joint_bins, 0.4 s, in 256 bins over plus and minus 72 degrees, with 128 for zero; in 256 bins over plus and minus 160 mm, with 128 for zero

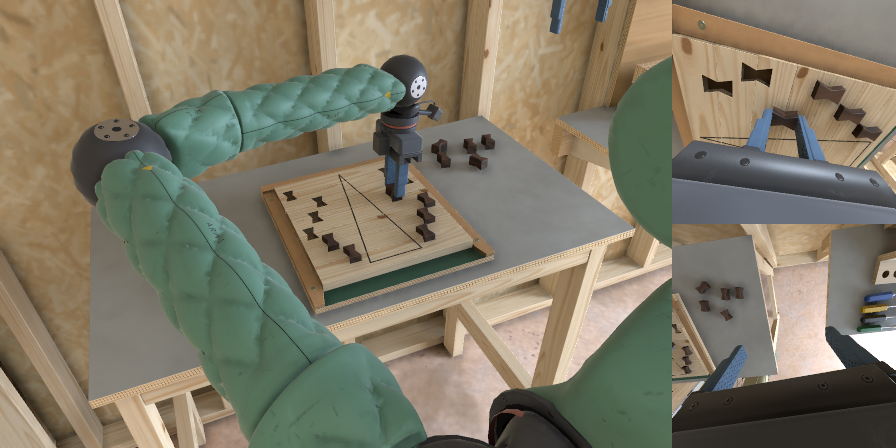R joints 134 64 -119 92 -72 101 -155, 743 -543 279, 0 0 -100, 0 -100 0, 110. L joints 101 17 -98 98 -79 89 -17, 717 -100 54, -4 9 -100, -99 11 5, 33. Torso joints 526. Camera -42 360 641, 73 -32 -61, -44 -90 -6

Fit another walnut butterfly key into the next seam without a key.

128 128 128 128 128 128 128 255 126 131 129 132 124 122 129 54 128
